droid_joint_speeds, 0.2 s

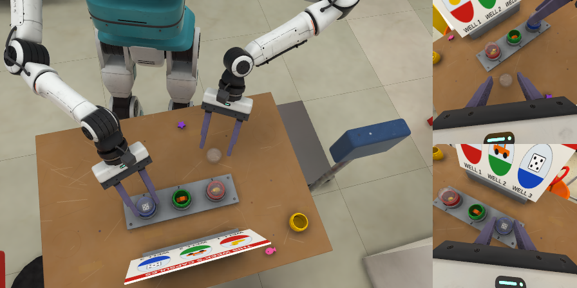R joints 58 1 -59 68 -141 66 16, 628 91 57, 46 36 -81, 62 -78 0, 49. L joints 85 75 -108 133 -137 55 61, 446 269 61, 54 -11 -84, -20 -98 0, 70. Torso joints 373. Base. Camera 835 212 925, -42 6 -91, -5 99 9

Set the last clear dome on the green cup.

[-0.01, 0.01, 0.00, 0.01, -0.01, -0.01, 0.00, 0.65, -0.22, -0.14, -0.05, -0.19, -0.26, -0.15, 0.14, 0.45, 0.000, 0.000, 0.000, 0.00]
